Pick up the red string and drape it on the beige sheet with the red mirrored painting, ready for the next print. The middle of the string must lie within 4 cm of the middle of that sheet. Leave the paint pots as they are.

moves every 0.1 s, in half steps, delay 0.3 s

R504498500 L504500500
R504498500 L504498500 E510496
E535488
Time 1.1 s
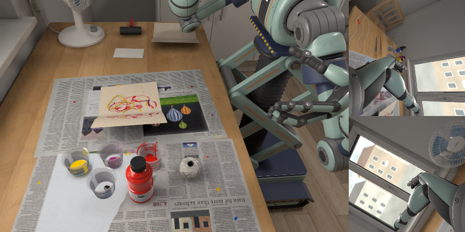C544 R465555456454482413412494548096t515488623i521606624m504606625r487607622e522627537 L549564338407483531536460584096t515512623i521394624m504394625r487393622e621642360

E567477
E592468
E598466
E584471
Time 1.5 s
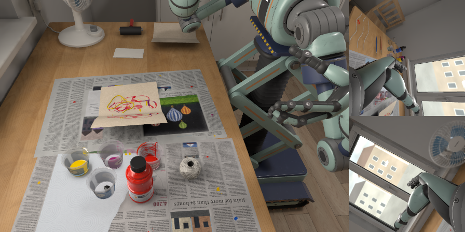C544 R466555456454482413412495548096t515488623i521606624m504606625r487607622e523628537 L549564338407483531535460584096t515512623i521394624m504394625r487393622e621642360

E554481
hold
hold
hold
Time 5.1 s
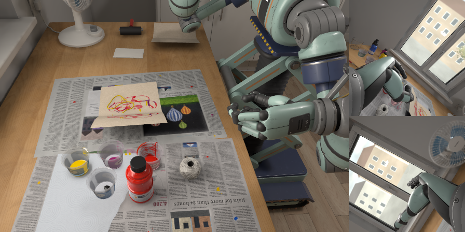C544 R466555456454482413412495548096t515488623i521606624m504606625r487607622e523628537 L530584344434529569574507567010t517472607i518437608m506457574r490460566e618641358

L474524511472520494500t500499500
L475522509472520494500
L473522508471520495500t500498500
L474524511472520496500t500498499i500503499m500500499r500500499
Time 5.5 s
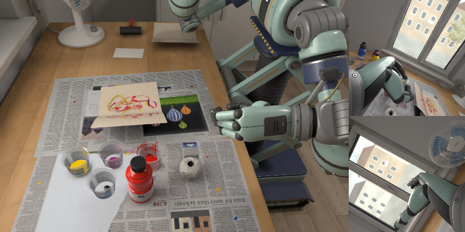C544 R466555456454482413412495548096t515488623i521606624m504606625r487607622e523628537 L524591346446547570584518552009t518472606i518439607m506456574r490460566e616637354

L474526511472520496500t500499500i500501500m500501500r501500500
L474524511471520495500t500498499i500501499
L473524512472520494500t500499500i500499500m500500501r500500501
L473524512472520494500
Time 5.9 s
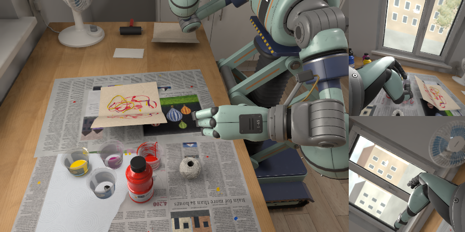C544 R466555456454482413412495548096t515488623i521606624m504606625r487607622e523628537 L518597348460564566591524533005t518468606i518440607m506456574r490460565e613632349

L474524511471520495500t500500501i500499501
L473524512472522496500
L472524514472520496500
L472526514471520495500
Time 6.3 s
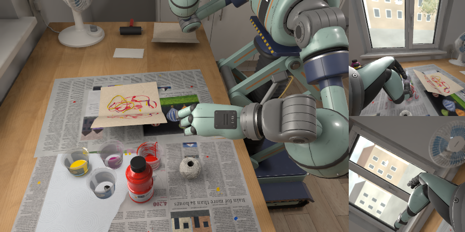C544 R466555456454482413412495548096t515488623i521606624m504606625r487607622e523628537 L512604350473579555596524513004t518467606i518439607m506457575r490460566e610626344

L473526512471520495500
L474528513472520496500
L471532516472520496500
L468538517471520495500
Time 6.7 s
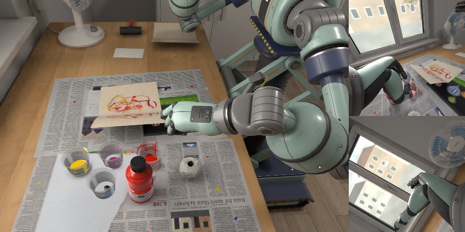C544 R466555456454482413412495548096t515488623i521606624m504606625r487607622e523628537 L505610352484590540597521492005t517467607i518439608m506457575r490460566e606618339

L468542517471520495500e456458485
L471544516472520496500e449472493
L473542512475518495500
L475536512479514497500
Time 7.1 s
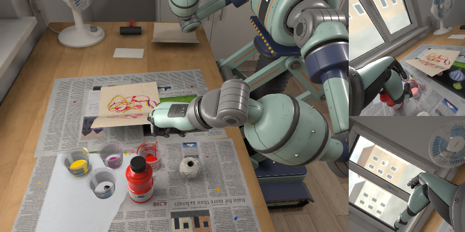C544 R466555456454482413412495548096t515488623i521606624m504606625r487607622e523628537 L498619355493598521595513472005t517467607i518439608m506457575r490460566e601608335

L481524510487510499500
L492514507491508500500
L501508503
L504502502
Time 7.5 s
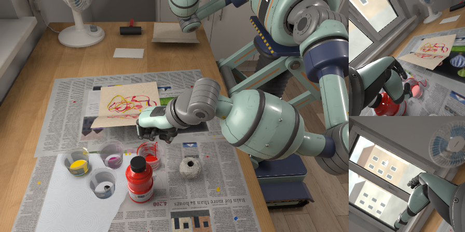C544 R466555456454482413412495548096t515488623i521606624m504606625r487607622e523628537 L491628357498600504591504459005t517467607i518439608m506457575r490460566e593604333

hold
hold
hold
hold
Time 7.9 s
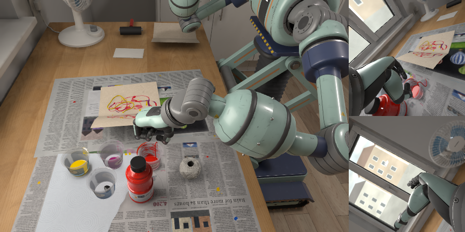C544 R466555456454482413412495548096t515488623i521606624m504606625r487607622e523628537 L490629358498600501590502456005t517467607i518439608m506457575r490460566e591605334

L508500498
L510500499
hold
L507500499
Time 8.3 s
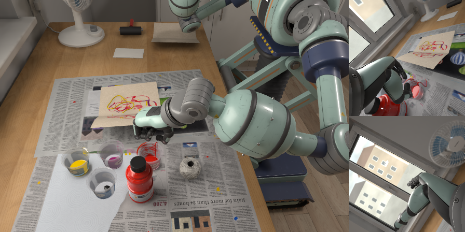C544 R466555456454482413412495548096t515488623i521606624m504606625r487607622e523628537 L490629358498600501590502456005t517467607i518439608m506457575r490460566e590605334

hold
hold
hold
L505502498
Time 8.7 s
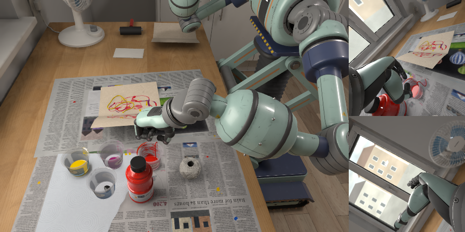C544 R466555456454482413412495548096t515488623i521606624m504606625r487607622e523628537 L490629358498600501590502456005t517467607i518439608m506457575r490460566e591605334

L506506501
L505508503
L505508503
L507510504
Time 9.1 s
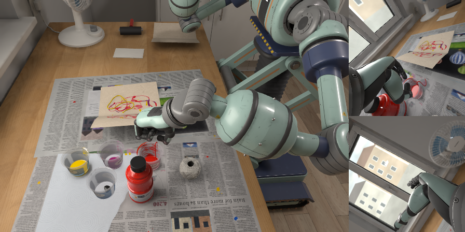C544 R466555456454482413412495548096t515488623i521606624m504606625r487607622e523628537 L490630358498600501590502456005t517467607i518439608m506457575r490460566e591605334

L506510506
L505510503
L505510503
L507508504
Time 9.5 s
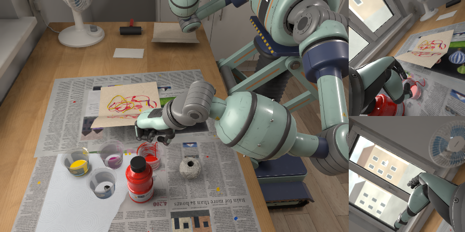C544 R466555456454482413412495548096t515488623i521606624m504606625r487607622e523628537 L490632359498600501590502456005t517467607i518439608m506457575r490460566e592605334

L506508506
L504508505
L505510503
L505510503
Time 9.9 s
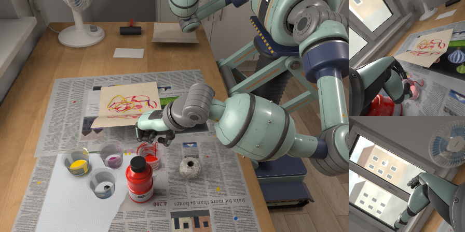C544 R466555456454482413412495548096t515488623i521606624m504606625r487607622e523628537 L491634360498600501590502456005t517467607i518439608m506457575r490460566e592606334

L507508504
L507508504
L505508503
L504510500
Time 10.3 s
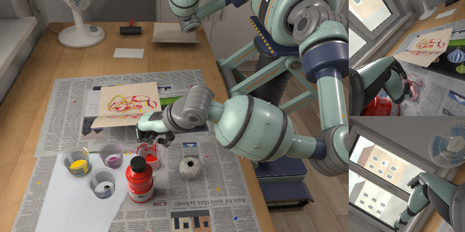C544 R466555456454482413412495548096t515488623i521606624m504606625r487607622e523628537 L491636361498600501590502456005t517467607i518439608m506457575r490460566e592607335

L504510500
L505508498
L505506498
L505504498
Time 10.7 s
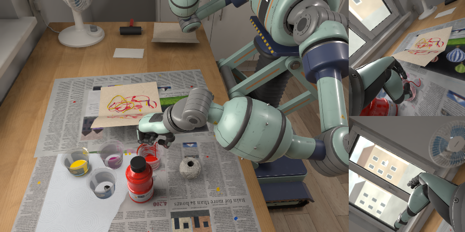C544 R466555456454482413412495548096t515488623i521606624m504606625r487607622e523628537 L491638362498600501590502456005t517467607i518439608m506457575r490460566e593608335

L504504500
L505504498
L505504498
L505504498
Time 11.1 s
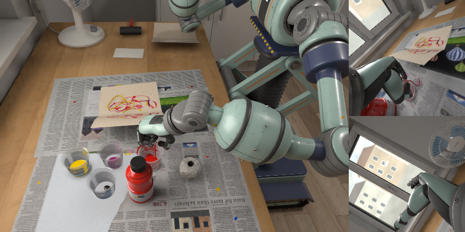C544 R466555456454482413412495548096t515488623i521606624m504606625r487607622e523628537 L491640362498600501590502456005t517467607i518439608m506457575r490460566e593609335

L504504500
L504498500
hold
hold
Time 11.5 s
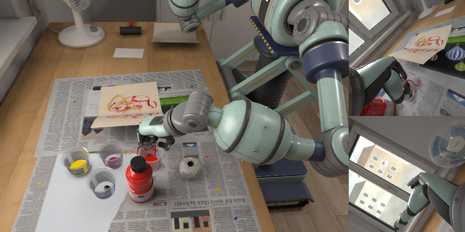C544 R466555456454482413412495548096t515488623i521606624m504606625r487607622e523628537 L491641362498600501590503456004t518467606i518439608m506457575r490460566e593609335

hold
hold
hold
Lt500499500i500501500
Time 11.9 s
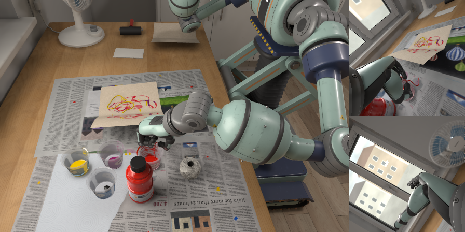C544 R466556456454482413412495548096t515488623i521606624m504606625r487607622e523628537 L491640362498600501590502456005t518467607i518439608m506457575r490460566e593609335

Lt500496500i500505500
Lt500495500
Li501505500
Li501505500
Li501505500
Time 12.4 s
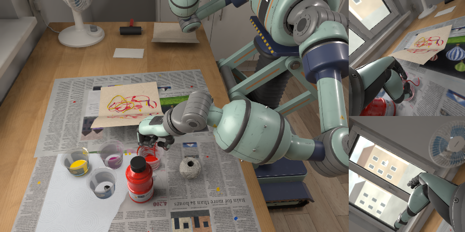C544 R466555456454482413412495548096t515488623i521606624m504606625r487607622e523628537 L491640362498600501590502456001t518465607i518441608m506457575r490460566e593609335

Lt500499500i500505500
Lt500498500i500505499
Lt500496500i501505498
Lt500495499
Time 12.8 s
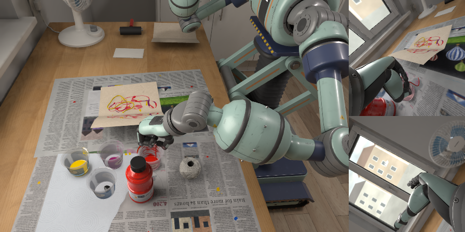C544 R466555456454482413412495548096t515488623i521606624m504606625r487607622e523628537 L491640362498600501590502456000t518462607i519447608m506457575r490460566e593609335

hold
Lt500498498i500503498m500500499
Lt500495497i500506496m500500497r500500498
Lt500492495i501509494r500500497
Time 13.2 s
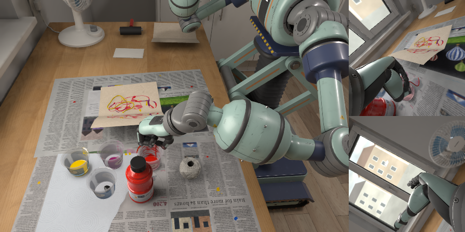C544 R466555456454482413412495548096t515488623i521606624m504606625r487607622e523628537 L491640362498600501590502456000t518460607i520449609m506456575r490460566e593609335

L505496498t501491495m500500497
L505492498m500500497r500500497
L505484498m500500497r500500497
L505474498498500504500m500500497
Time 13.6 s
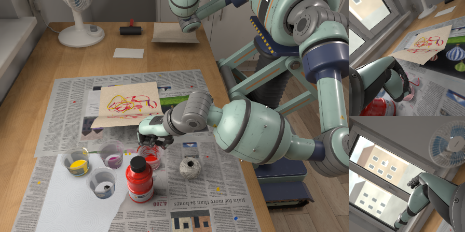C544 R466555456454482413412495548096t515488623i521606624m504606625r487607622e523628537 L491640362498600501590502456000t518460607i520450608m506456572r490460564e593609335

L507458499498502508500m500500497r500500497
L507442499495504513500m500500497
L509426500492506518500m500500497r500499497
L512416500490508522500m500500497r500499497
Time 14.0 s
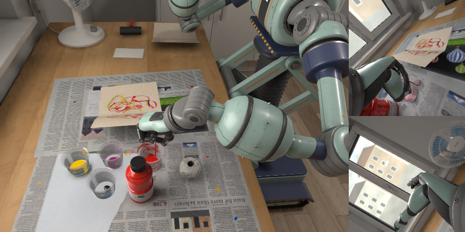C544 R465556456454482413412495548096t515488623i521606624m504606625r487607622e523628537 L491636362496600500590504456000t519460607i521450608m506456568r490460561e593608335

L512414500491508525500e494494499
L508414502490510526500m500499498r500499498e486498501
L501418510490510526500e478500502
L494426519490510526500r500498499
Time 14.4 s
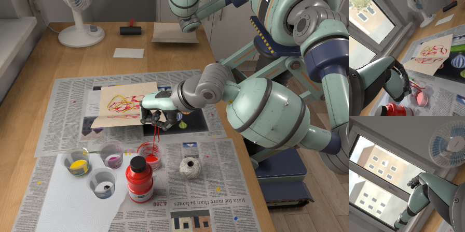C544 R466555456454482413412495548096t515488623i521606624m504606625r487607622e523628537 L491619362482598495586513451000t519460607i521450608m506456564r490459557e596602333

L488440526491510525500
L483454527491508520500
L486470522494504515500
L492482514497502510500
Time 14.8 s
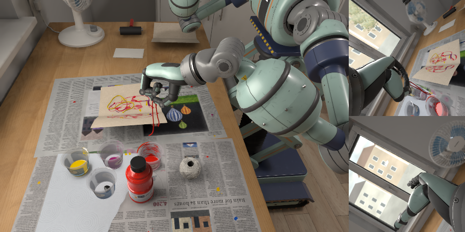C544 R466556456454482413412495548096t515488623i521606624m504606625r487607622e523628537 L488602365462592489578526443000t519460607i521450608m506455563r490457555e595601332

L499492506499502506500
hold
hold
hold
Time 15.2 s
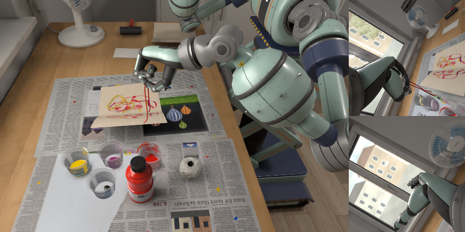C544 R466556456454482413412495548096t515488623i521606624m504606625r487607622e523628537 L484595369453587487573530439000t519460607i521450608m506455563r490456555e591600333

hold
hold
hold
hold
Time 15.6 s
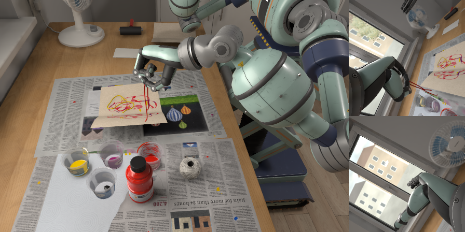C544 R466555456454482413412495548096t515488623i521606624m504606625r487607622e523628537 L484595369452587487573531439000t519460607i521450608m506455563r490456555e590600333

hold
hold
hold
hold
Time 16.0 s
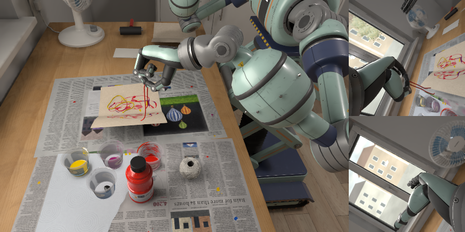C544 R466555456454482413412495548096t515488623i521606624m504606625r487607622e523628537 L484595369452587487573531439000t519460607i521450608m506455563r490456555e591600333

hold
L499502506
L490506515
L476512530
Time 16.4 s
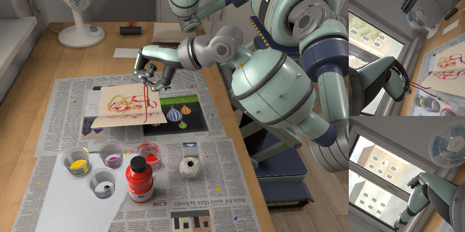C544 R466555456454482413412495548096t515488623i521606624m504606625r487607622e523628537 L484595369452587487573531439000t519460607i521450608m506455563r490456555e591600333

L463518546
L452520558
L444522565
L442524568
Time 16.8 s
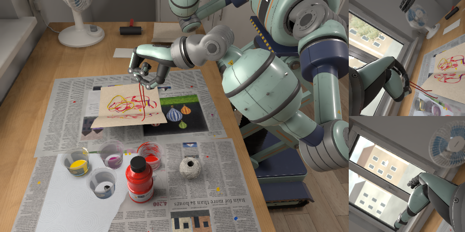C544 R466555456454482413412495548096t515488623i521606624m504606625r487607622e522628537 L479597375452587487573531439000t519460607i521450608m506455563r490456555e586602334

L444526569
L448532565498500499500
L454540559495502497500
L466550550489506496500
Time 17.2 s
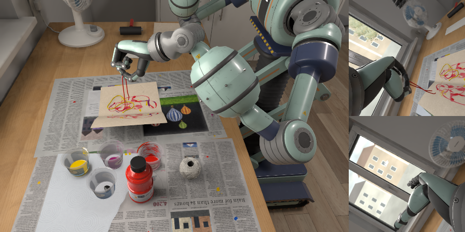C544 R465556456454482413412495548096t515488623i521606624m504606625r487607622e522628537 L466603389452587487573531439000t519460607i521450608m506455563r490456555e569610342

L480562541487508495500
L494568531488508493500
L508570523489506494500
L520570518493504496500
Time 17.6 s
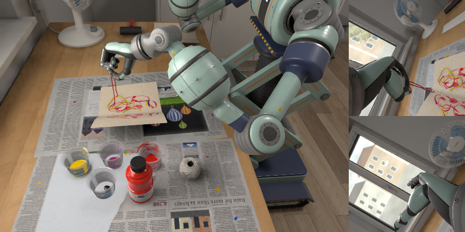C544 R465556456454482413412495548096t515488623i521606624m504606625r487607622e522628537 L457613402455587483571524434000t519460607i521450608m506455563r490456555e556615352

L526568514
L530568512
L531566510
L529562509
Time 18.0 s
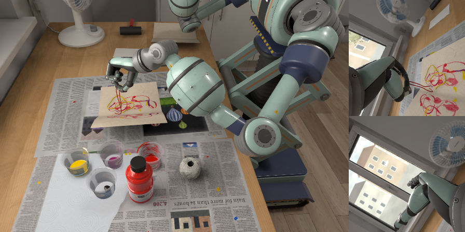C544 R466555456454482413412495548096t515488623i521606624m504606625r487607622e523628537 L459629407457588479570517430000t519460607i521450608m506455563r490456555e557620355

L525556509
L518546508
L513534505
L510520503
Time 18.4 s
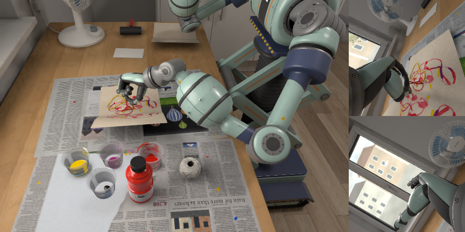C544 R466555456454482413412495548096t515488623i521606624m504606625r487607622e522628537 L465643409457588479570518430000t519460607i521450608m506455563r490456555e565626354

L506510501
hold
hold
hold
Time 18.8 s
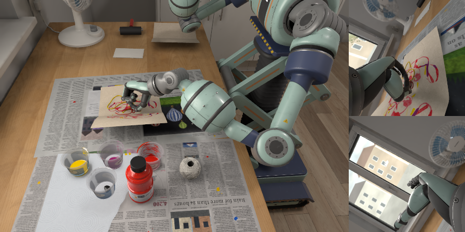C544 R466555456454482413412495548096t515488623i521606624m504606625r487607622e522628537 L467650410457588479570518430000t519460607i521450608m506455563r490456555e569630355

hold
hold
L500496500
hold
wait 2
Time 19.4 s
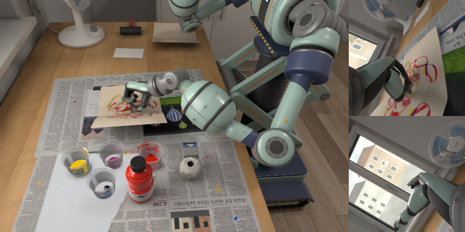C544 R466555456454482413412495548096t515488623i521606624m504606625r487607622e523628537 L467650410457588479570518430000t519460607i521450608m506455563r490456555e569630355

Lt500493496i500507495m500500501r500501501
Lt499499498i499500497m500501505r500502504
Lt499507499i498492499m500499507r500502506
Lt499509501i498488500m500501509r500503507
Lt499509502i498488501m500501507r500502507
Lt500504501i499494501r500501505
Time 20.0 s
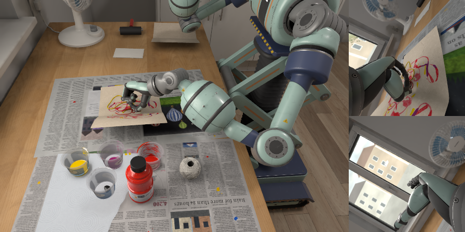C544 R466555456454482413412495548096t515488623i521606624m504606625r487607622e523628537 L467650410457588479570518430000t519460606i521450608m506456564r490458557e569630355

Li499498500
Lt500500499
L503494499t500504500i499497500
L504488500t499507500i499494500
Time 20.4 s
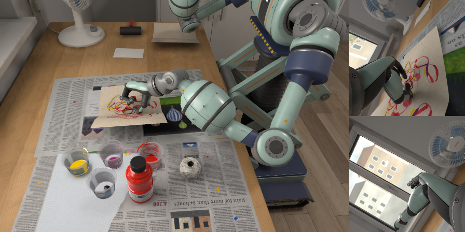C544 R466555456454482413412495548096t515488623i521606624m504606625r487607622e523628537 L467650410457588479570518430007t517469607i518437608m506457574r490460565e569630355

L506476501t499507500i499494500
L509462500
L515448497501500503500
L523434492503498504500
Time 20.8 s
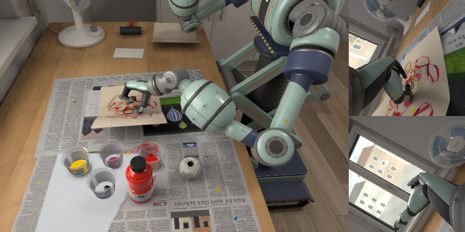C544 R466555456454482413412495548096t515488623i521606624m504606625r487607622e523628537 L467649410457588479570518430012t517472607i517434608m506457574r490460566e569629355

L533424486505496503500
L541418484508496502500
L546414479509494505500
L547414478511494506500
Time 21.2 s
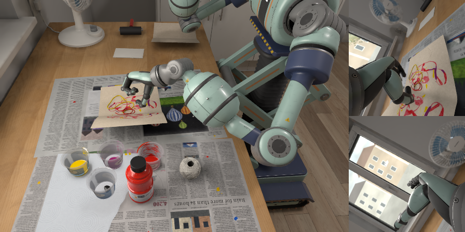C544 R465556456454482413412495548096t515488623i521606624m504606625r487607622e523628537 L470639409456587480570519431018t517476606i517430608m506457574r490460566e568626352

L544422478509496505500
L538432480507496504500
L531448485507496504500
L521466491
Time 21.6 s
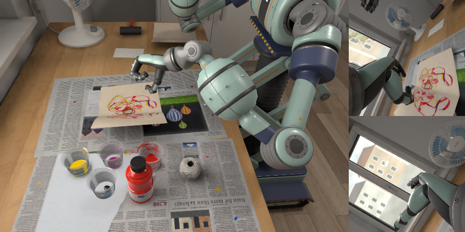C544 R466555456454482413412495548096t515488623i521606624m504606625r487607622e523628537 L479620405454587484572526435018t517476606i517430608m506457574r490460566e572618345

L512480495
hold
hold
hold
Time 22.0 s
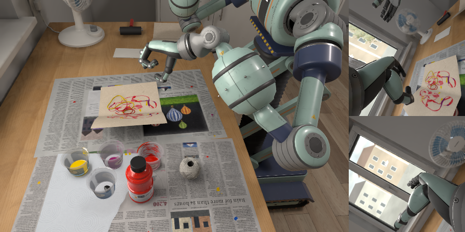C544 R466555456454482413412495548096t515488623i521606624m504606625r487607622e523628537 L485609402452587487572531438018t517476606i517430608m506457574r490460566e576612340

hold
hold
hold
hold
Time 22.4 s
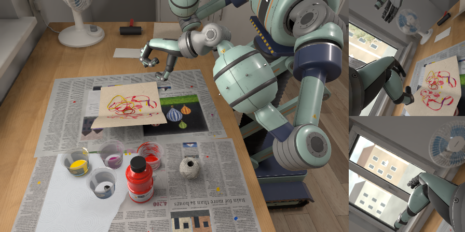C544 R466556456454482413412495548096t515488623i521606624m504606625r487607622e523628537 L485608401452587487573531438018t517476606i517430608m506457574r490460566e576611340

hold
hold
hold
hold
